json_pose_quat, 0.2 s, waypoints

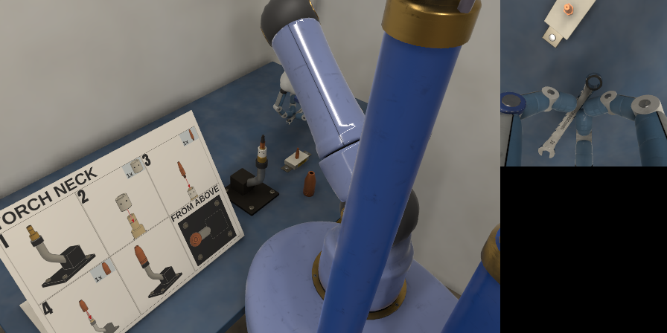R 585 -189 931, 3 2 -100, 87 50 3, 6, tips 0 -17 133, 7 5 132, -7 4 132. Base. Camera -265 391 1619, 67 -36 -65, -46 -89 2
{"arm": {"position": [0.585, -0.189, 0.931], "rotation": [0.006, 0.500, 0.866, 0.016], "gripper": 0.006, "thumb": [0.000, -0.017, 0.133], "index": [0.007, 0.005, 0.132], "middle": [-0.007, 0.004, 0.132]}, "base": [0.000, 0.000, 0.000]}

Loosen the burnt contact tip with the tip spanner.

{"arm": {"position": [0.577, -0.182, 0.939], "rotation": [0.005, 0.616, 0.787, 0.023], "gripper": 0.000, "thumb": [0.000, -0.013, 0.131], "index": [0.003, 0.002, 0.129], "middle": [-0.003, 0.002, 0.129]}}
